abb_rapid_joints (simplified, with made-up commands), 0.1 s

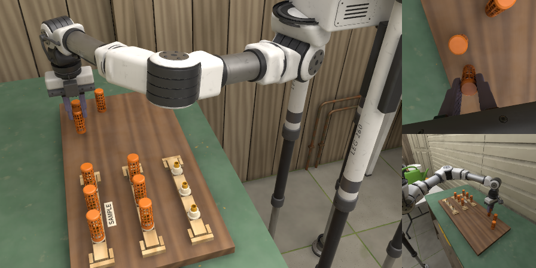R joints -28 101 93 93 79 86 25, 757 -172 92, 0 0 -100, -100 -1 0, 24. Torso joints 627. Base. Camera 708 753 702, -24 -75 -62, -95 30 0
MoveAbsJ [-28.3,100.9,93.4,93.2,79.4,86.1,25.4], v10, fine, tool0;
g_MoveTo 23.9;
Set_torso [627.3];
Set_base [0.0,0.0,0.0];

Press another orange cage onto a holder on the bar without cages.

MoveAbsJ [-29.0,104.2,89.9,92.4,75.9,89.5,26.2], v300, fine, tool0;
g_MoveTo 14.1;
